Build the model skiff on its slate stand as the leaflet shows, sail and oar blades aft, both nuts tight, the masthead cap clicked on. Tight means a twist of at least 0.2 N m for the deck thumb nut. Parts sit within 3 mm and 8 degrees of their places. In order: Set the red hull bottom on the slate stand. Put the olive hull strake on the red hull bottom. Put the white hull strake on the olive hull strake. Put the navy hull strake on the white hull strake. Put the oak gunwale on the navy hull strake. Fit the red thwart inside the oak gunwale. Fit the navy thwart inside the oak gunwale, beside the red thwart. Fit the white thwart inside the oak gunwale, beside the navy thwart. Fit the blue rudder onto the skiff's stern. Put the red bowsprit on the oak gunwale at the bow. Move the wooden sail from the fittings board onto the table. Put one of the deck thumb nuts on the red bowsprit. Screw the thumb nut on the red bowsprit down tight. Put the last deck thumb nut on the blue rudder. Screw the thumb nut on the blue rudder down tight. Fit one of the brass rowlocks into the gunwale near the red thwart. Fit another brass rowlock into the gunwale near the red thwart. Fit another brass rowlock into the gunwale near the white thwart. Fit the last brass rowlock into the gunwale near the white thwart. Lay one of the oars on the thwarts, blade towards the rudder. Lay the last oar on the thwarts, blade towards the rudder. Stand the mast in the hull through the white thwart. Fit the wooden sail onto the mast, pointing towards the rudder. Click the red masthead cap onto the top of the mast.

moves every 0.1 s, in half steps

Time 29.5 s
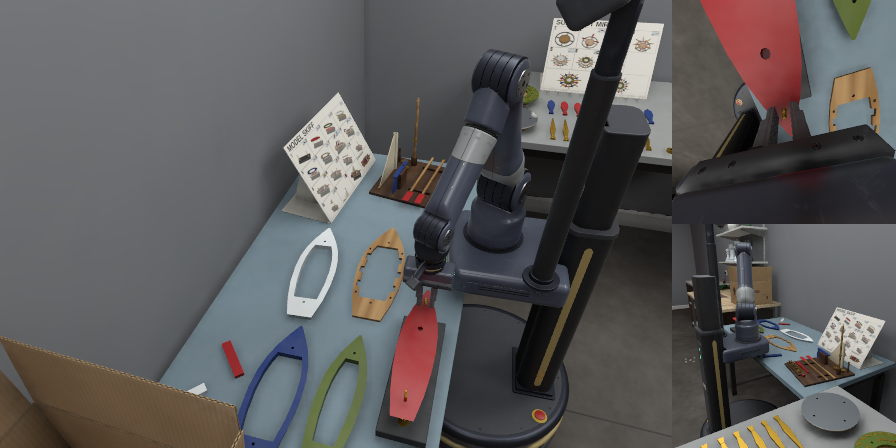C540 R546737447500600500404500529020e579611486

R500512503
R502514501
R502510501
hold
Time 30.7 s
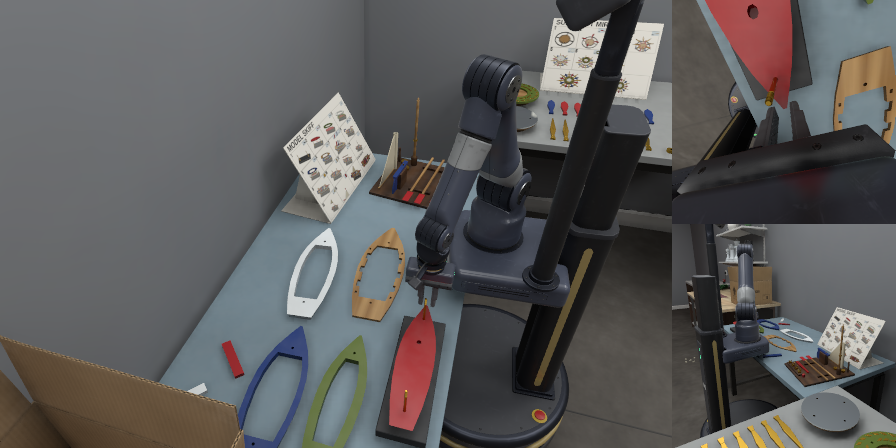C540 R549748458501600500404500529020e575613484

R504532514
R500526503
R500514494
R499504492
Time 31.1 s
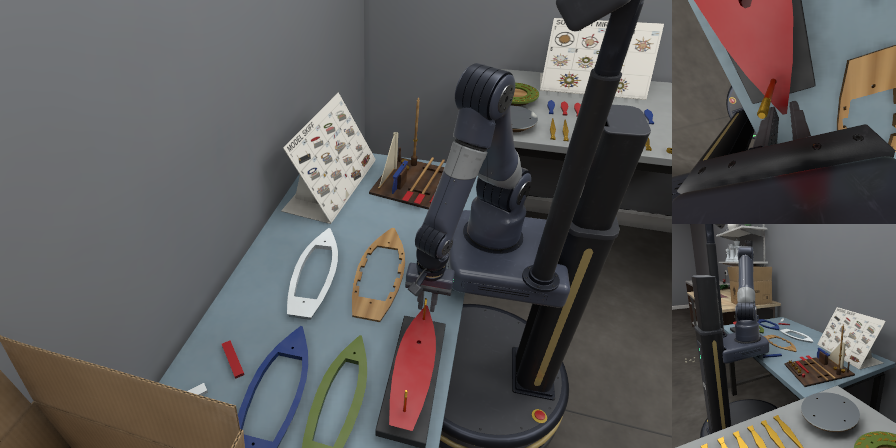C540 R549753458500600500404500529020e571616480

R498498493
R498498496
hold
R500500500
R500500500500500500497
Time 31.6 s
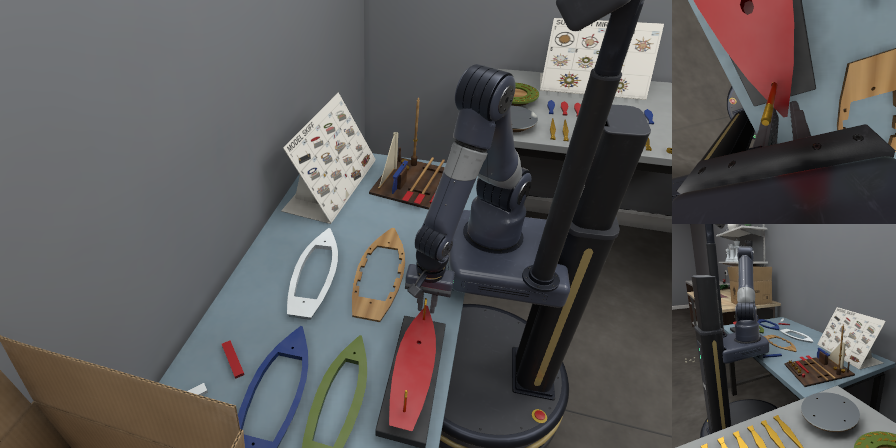C540 R549753457501600500404500529020e571616480

hold
R500498500500500500496
R500498500500500500490
hold
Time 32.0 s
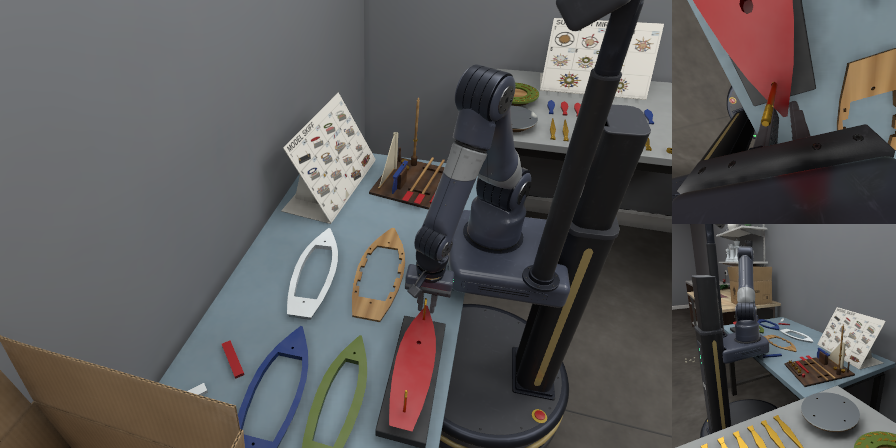C540 R549753457501600501404500529018e571616480

hold
R500500500499500502526
hold
hold
hold
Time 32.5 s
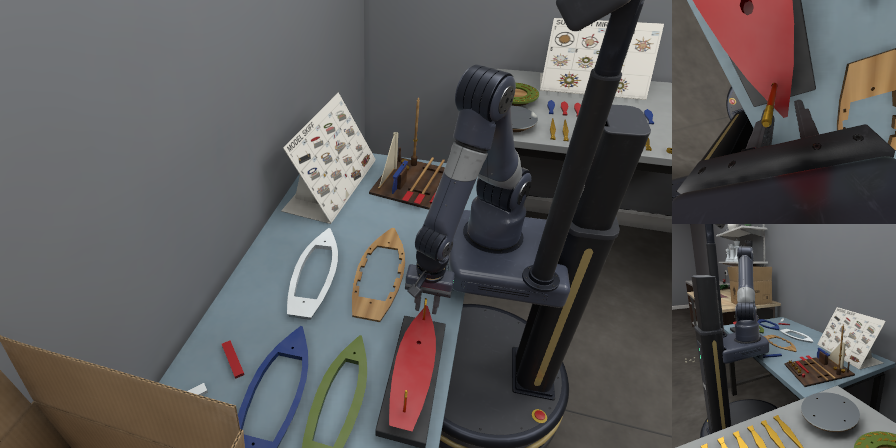C540 R549753457500600501404500529037e571616479

hold
hold
hold
hold
R495478503
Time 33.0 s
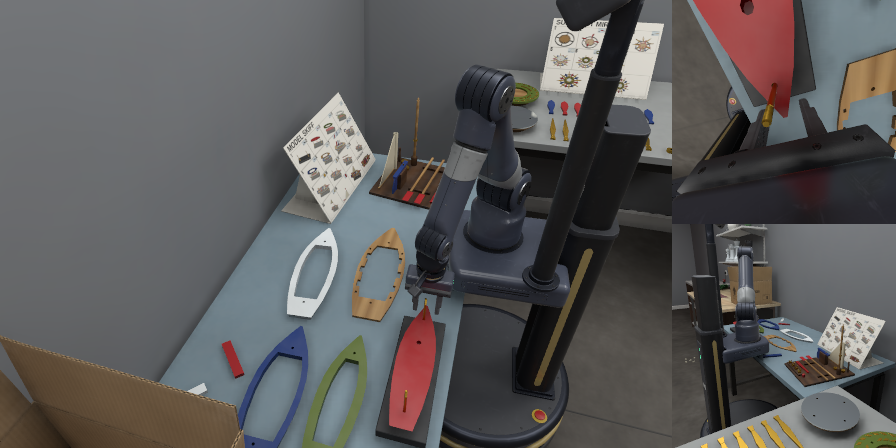C540 R549753457500600501404500529044e571616479

R485462508
R451466524
R414482532
R392498515
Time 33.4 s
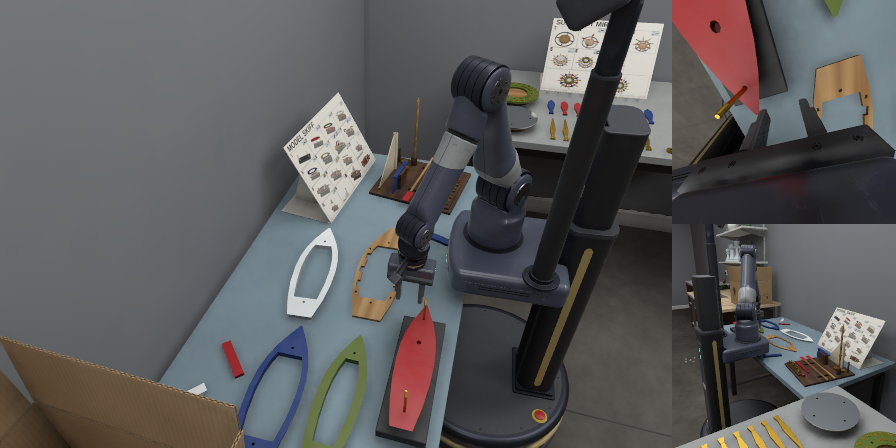C540 R535747461500600500404500529044e570614486

R387508490
R390516456500498500500
R404518428
R417516410
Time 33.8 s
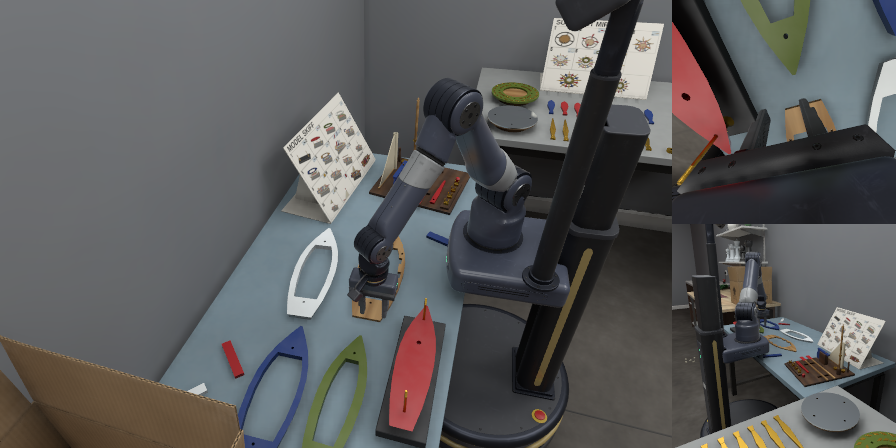C540 R512750449501600500404501528044e556623480

R423516402
R428516396
R433516394
R435516394
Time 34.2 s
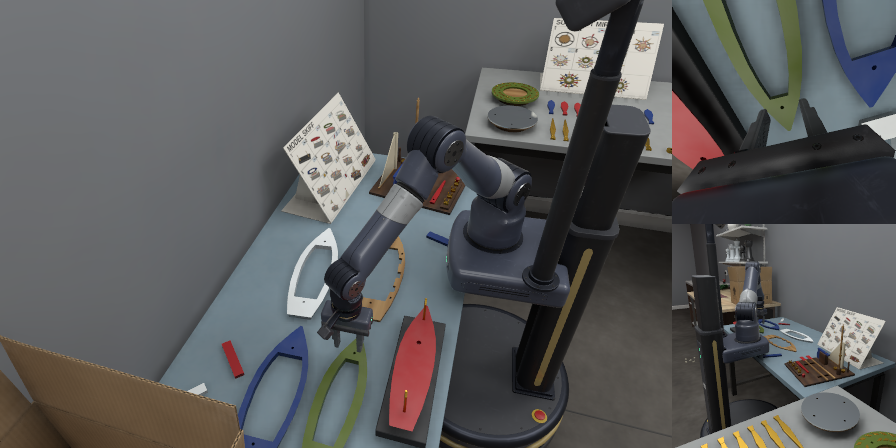C540 R496754426501600501404501528044e547637468

R434516396499498502500
R439514400
R440514404
R455514424
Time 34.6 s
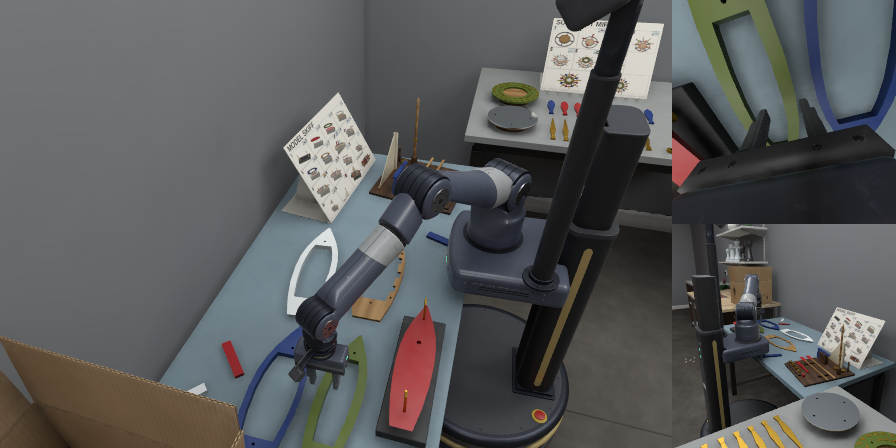C540 R483758405501600501404501527044e540658457

R469510450
R482506472
R492504488
hold
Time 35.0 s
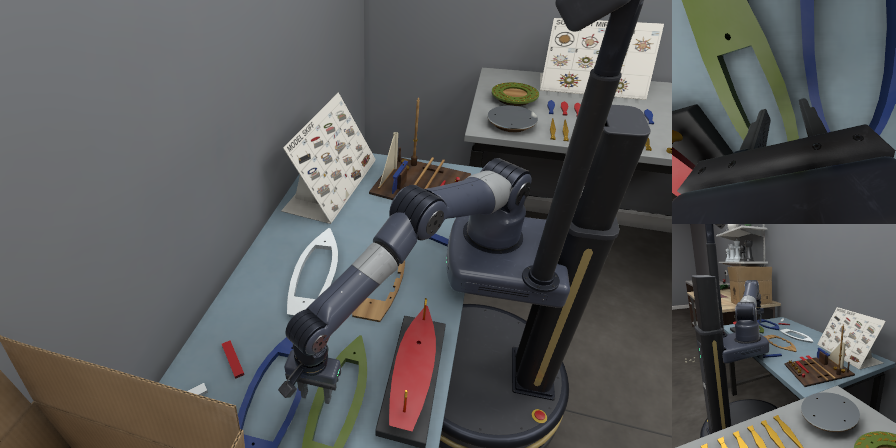C540 R480759400501600501404500527044e537669453

hold
hold
R501518498
R501538498
R503544500
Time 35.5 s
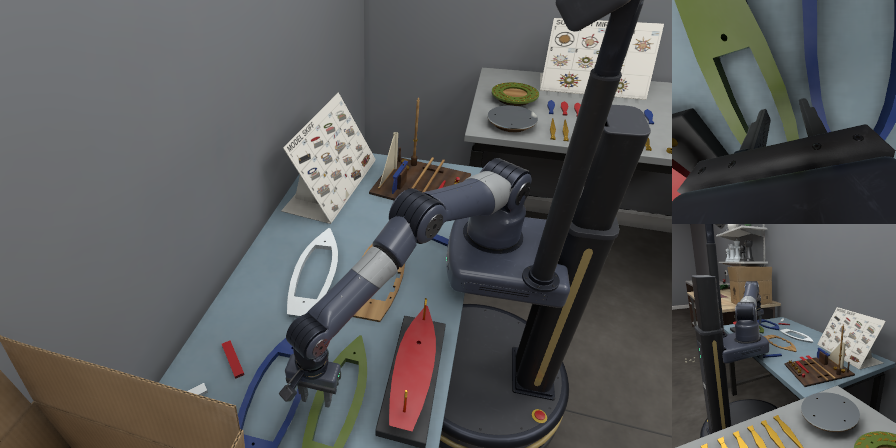C540 R480764399501600500404500527044e537672452

R503538500
R502524501
R502506501
hold
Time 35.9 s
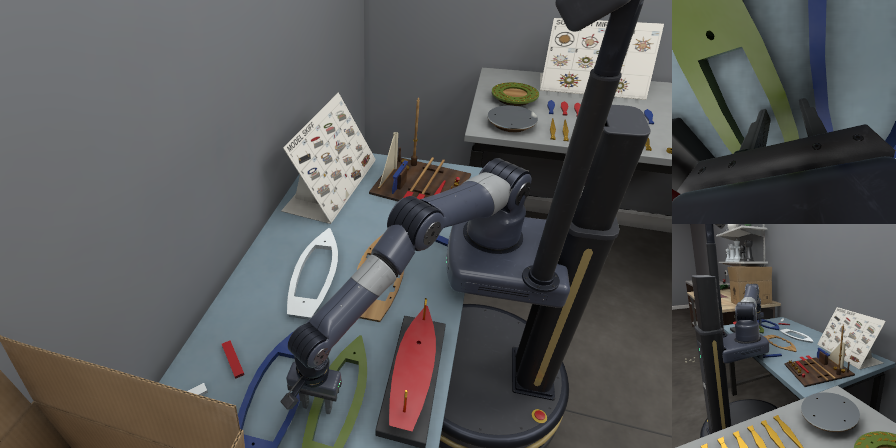C540 R480769399500600500404500527044e536675452

hold
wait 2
R502498501500500500460
R502498501500500500460
R502498501500500500460
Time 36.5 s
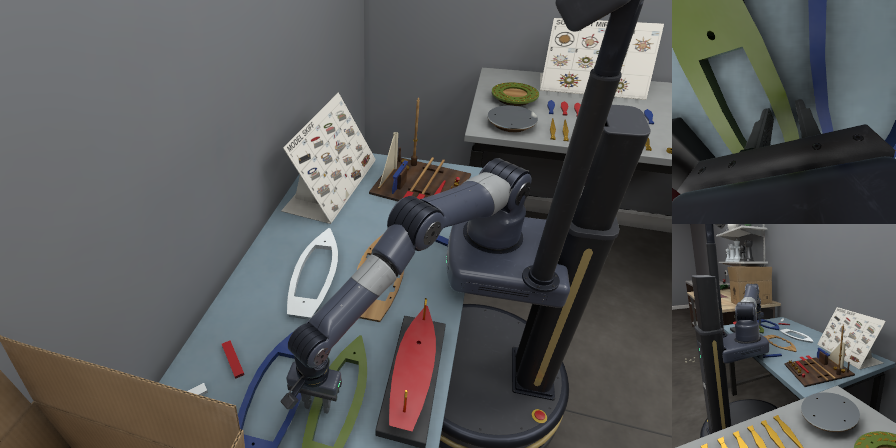C540 R480769399501600500404500527030e536675452

R502498501500500500465
hold
hold
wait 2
R503478503
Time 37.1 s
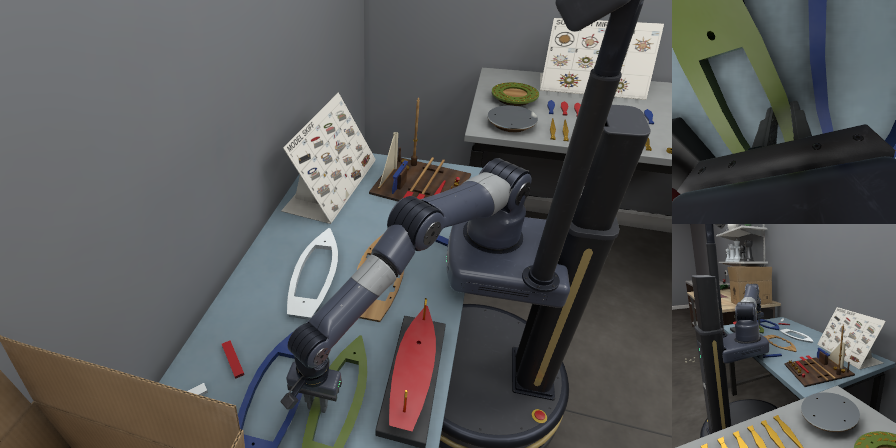C540 R480769399501600500404501527021e536676452

R503452503
R506420502
R515396505
R525386508
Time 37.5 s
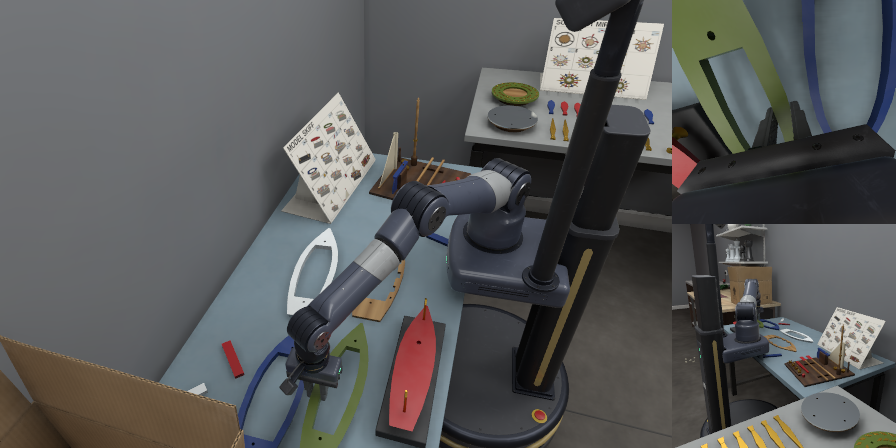C540 R481754400500600500404500527021e539664454

R538388511500498500500
R558398518
R578410525
R599436532
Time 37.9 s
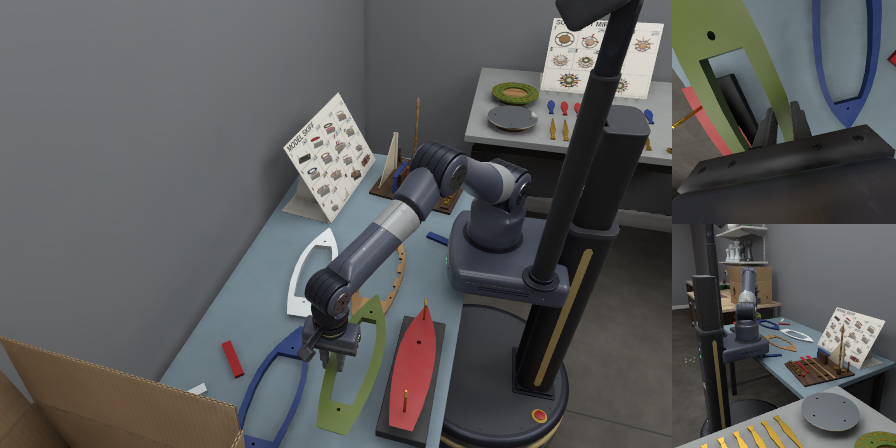C540 R493732403500600500404500526021e549643459

R612460536501498498500
R615478538
R609488536
R586504529
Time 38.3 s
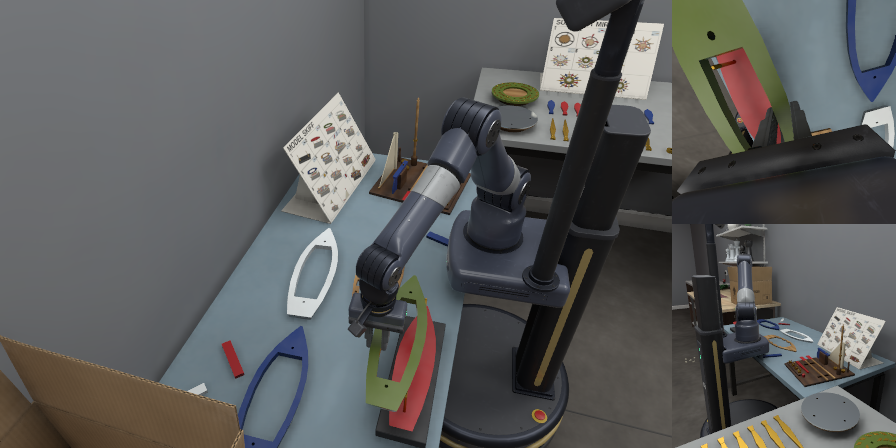C540 R517726411500600501403500526021e564625467

R555514519500498497500
R529516509
R510510503
R503506503
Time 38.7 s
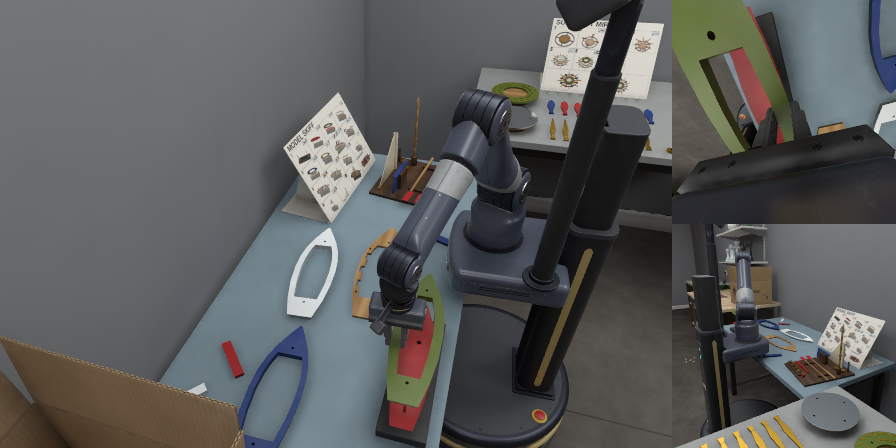C540 R524729413501600501403500525021e568623468

hold
R502498501
hold
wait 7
R500504500
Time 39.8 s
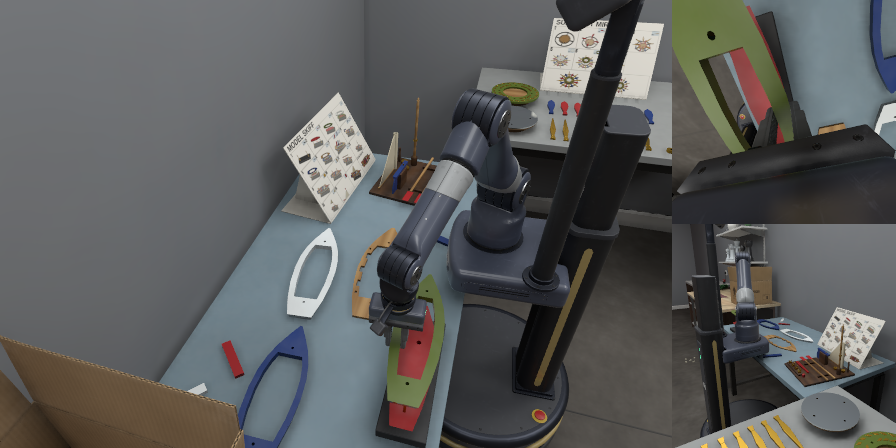C540 R524730413501600501403501525021e568623468

R500508500
R500508500
R500508503
R500512503
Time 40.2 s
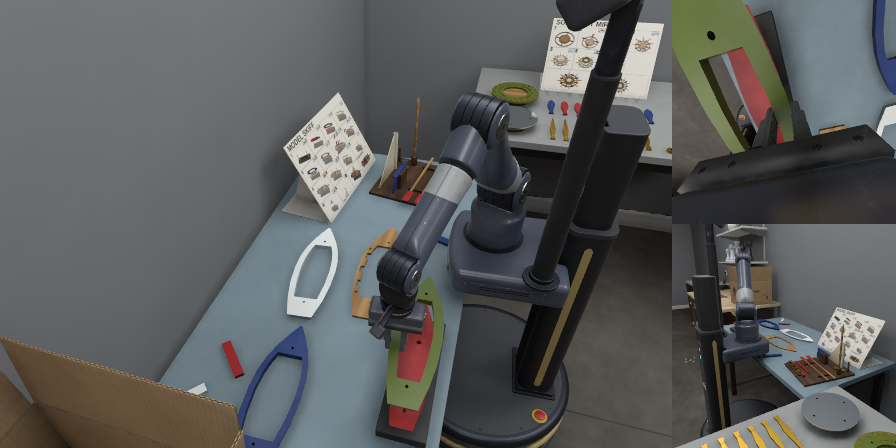C540 R524732413501600501403501525021e567624467

R502516501
R502518501
R502518501
R502518501
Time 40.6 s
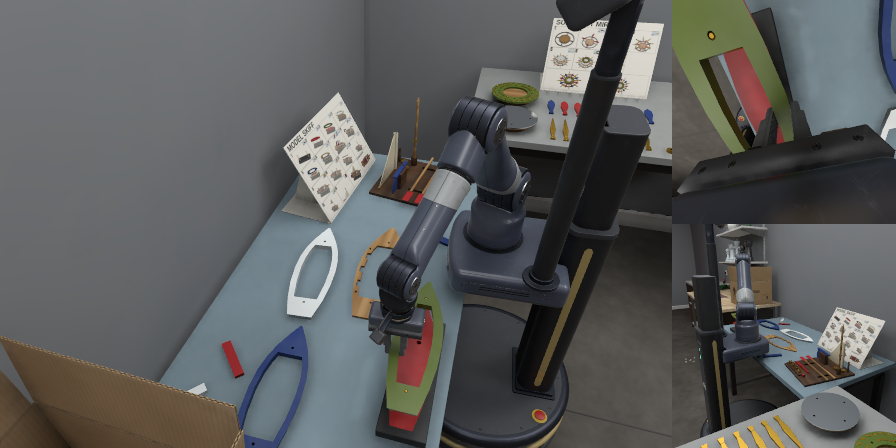C540 R524737413501600501403501525021e566626466

R502516501
R500508503
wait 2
R502498501
R502500501
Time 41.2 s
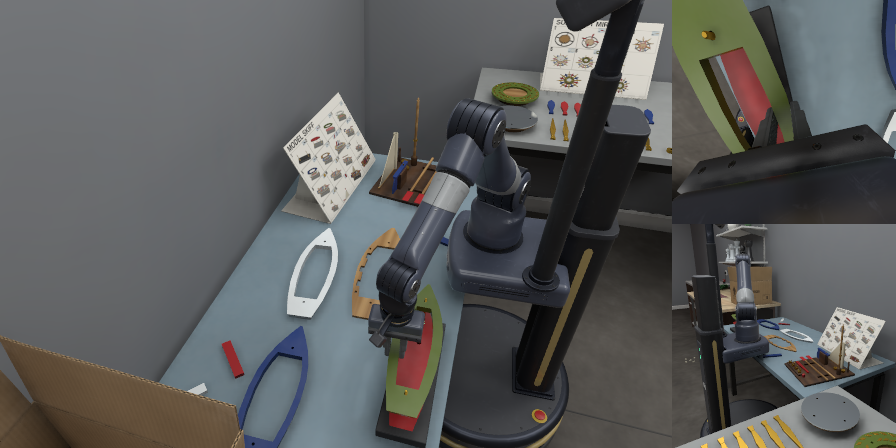C540 R524738413501600501403501525021e565626465

R502510501
R502522501
R502528501
R502524501
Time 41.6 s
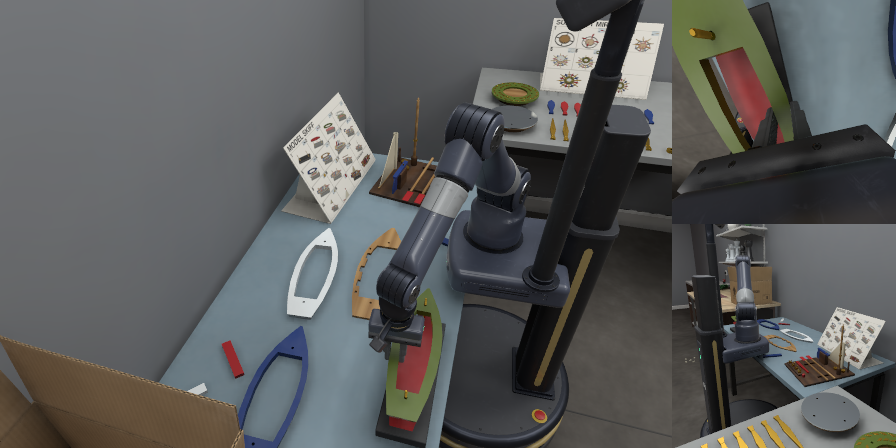C540 R524743413501600501403501525021e564628463

R502512501
R502502501
hold
hold
R500514503
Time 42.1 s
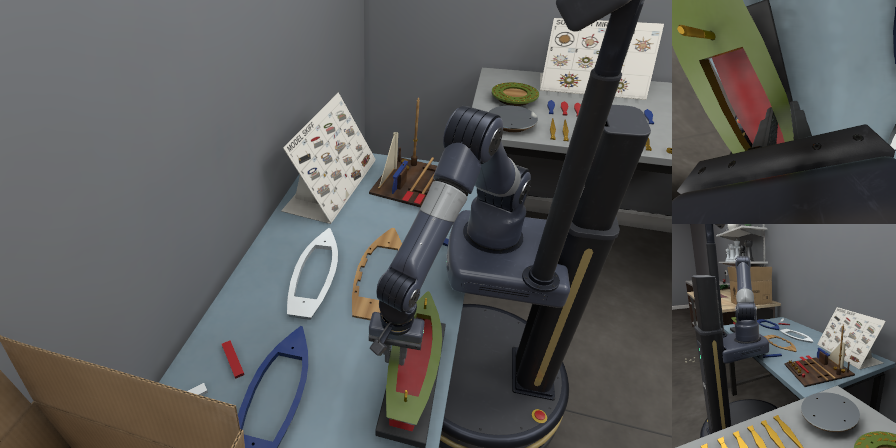C540 R524745413501600501403501525021e563629462

R500528503
R500530500
R502522501
R502510501
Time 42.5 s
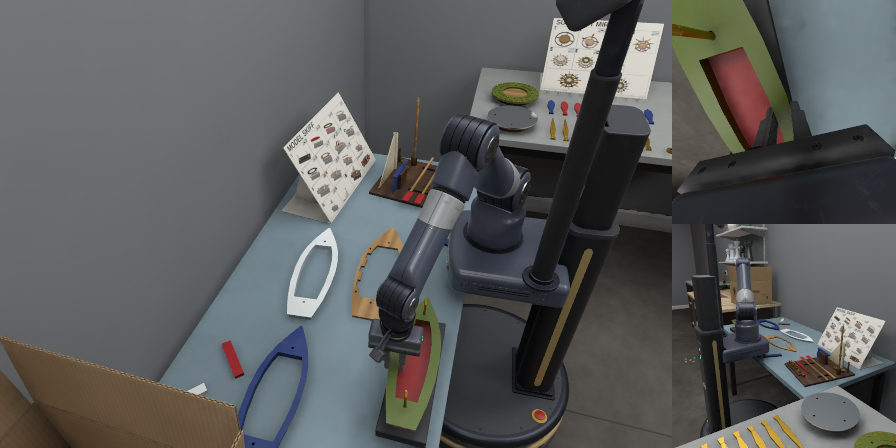C540 R524751413501600501403501525021e561632460

hold
hold
R502500501500500500519
hold
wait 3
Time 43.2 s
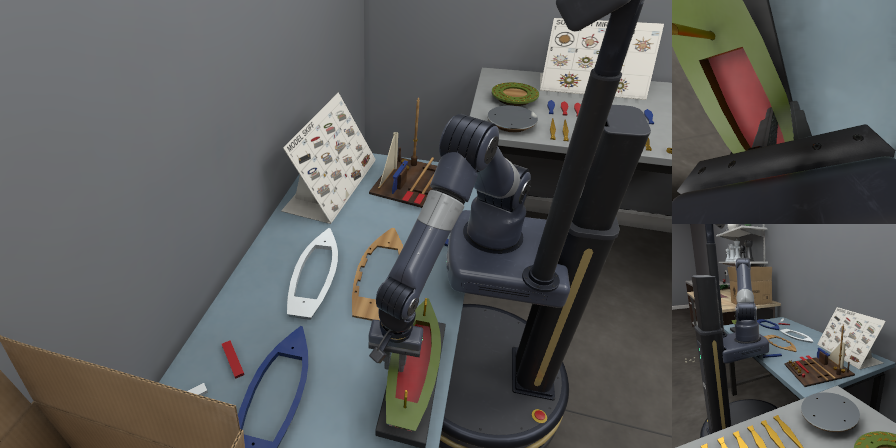C540 R524751413501600500403501525024e561632460

hold
hold
hold
hold
hold
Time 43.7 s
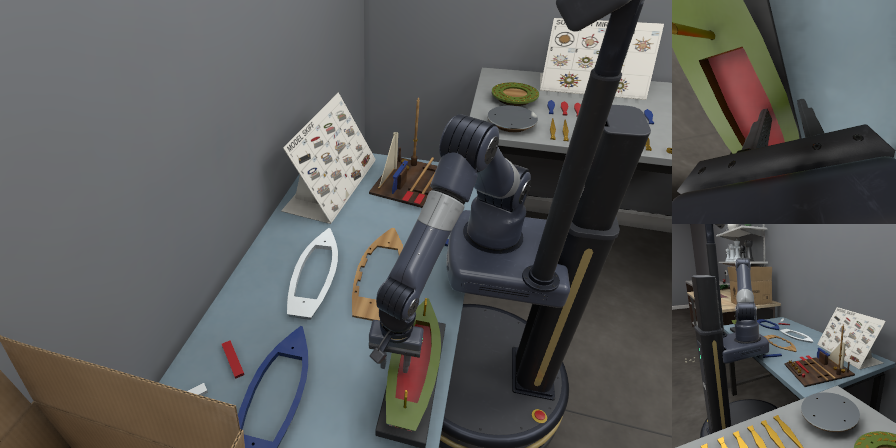C540 R524751413501600501403501525040e561632460

R499476502
R496454507
R480442530499500502500
R462446557
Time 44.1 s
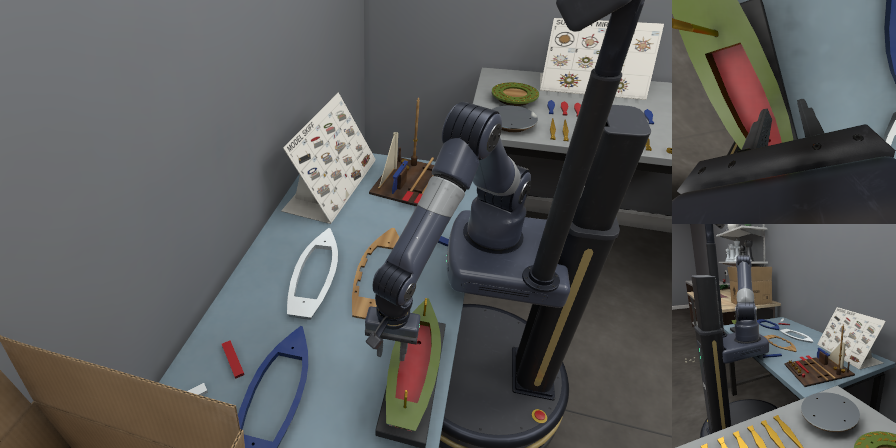C540 R521742417500600500403500525040e563628464

R445474582500498500500
R434504599
R428520602500496500500
R427522603
